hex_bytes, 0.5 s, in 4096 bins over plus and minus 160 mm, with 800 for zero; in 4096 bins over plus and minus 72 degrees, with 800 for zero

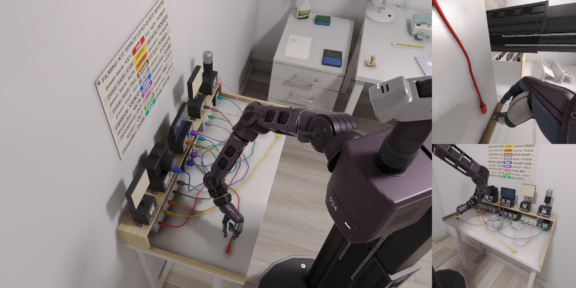R 46 1213 563, -23 68 -70, 95 0 -31, 9, tips 13 24 105, 13 55 105, 6 36 62, -8 34 55, -18 33 50. Base. Camera 2048, 0 78 62, 100 0 0

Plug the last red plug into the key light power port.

81281086E7FF7FC7FBE3C800800800800800800800800800800800800800800800800800800
